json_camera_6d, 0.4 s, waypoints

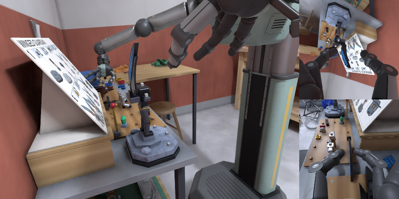R -231 -97 968, 25 65 -71, -96 8 -27, 19, tips 0 -19 145, 23 103 129, 0 17 146, -23 103 129. L 64 -71 289, -39 57 73, -72 30 -62, 48, tips 0 33 145, 23 -102 129, 0 -32 147, -23 -102 129. Base. Camera 345, -8 -94 -34
{"right": {"position": [-0.231, -0.097, 0.968], "rotation": [0.119, -0.752, -0.648, -0.961, 0.077, -0.266], "gripper": 0.019, "thumb": [0.000, -0.019, 0.145], "index": [0.023, 0.103, 0.129], "middle": [0.000, 0.017, 0.146], "ring": [-0.023, 0.103, 0.129]}, "left": {"position": [0.064, -0.071, 0.289], "rotation": [0.570, 0.767, -0.296, -0.725, 0.298, -0.621], "gripper": 0.048, "thumb": [0.000, 0.033, 0.145], "index": [0.023, -0.102, 0.129], "middle": [0.000, -0.032, 0.147], "ring": [-0.023, -0.102, 0.129]}, "base": [0.000, 0.000, 0.000]}

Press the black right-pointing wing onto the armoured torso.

{"right": {"position": [-0.230, -0.080, 0.965], "rotation": [0.037, -0.746, -0.665, -0.973, 0.125, -0.195], "gripper": 0.019, "thumb": [0.000, -0.019, 0.144], "index": [0.023, 0.103, 0.129], "middle": [0.000, 0.017, 0.147], "ring": [-0.023, 0.103, 0.129]}, "left": {"position": [0.064, -0.071, 0.289], "rotation": [0.569, 0.767, -0.297, -0.725, 0.298, -0.621], "gripper": 0.048, "thumb": [0.000, 0.034, 0.144], "index": [0.023, -0.102, 0.130], "middle": [0.000, -0.031, 0.147], "ring": [-0.023, -0.102, 0.130]}, "base": [0.000, 0.000, 0.000]}
